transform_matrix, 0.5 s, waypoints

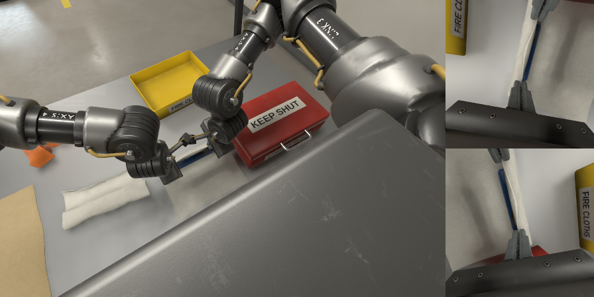R 413 -174 62, 35 7 -93, 94 0 35, 2. L 414 -38 64, 34 -19 -92, -94 0 -35, 2. Base. Head -31 61. Camera 106 -34 640, 41 -25 -87, -52 -86 0
right matrix: -0.025 0.935 0.352 0.413 0.998 0.000 0.070 -0.174 0.065 0.353 -0.933 0.062; gripper: 0.002
left matrix: -0.067 -0.937 0.342 0.414 -0.981 0.000 -0.193 -0.038 0.181 -0.348 -0.920 0.064; gripper: 0.002
base: 0.000 0.000 0.000
head: -0.543 1.065

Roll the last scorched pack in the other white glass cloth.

right matrix: -0.030 0.913 0.407 0.401 0.997 0.000 0.073 -0.173 0.066 0.409 -0.910 0.046; gripper: 0.000
left matrix: -0.078 -0.916 0.395 0.402 -0.981 0.000 -0.194 -0.038 0.177 -0.402 -0.898 0.047; gripper: 0.000
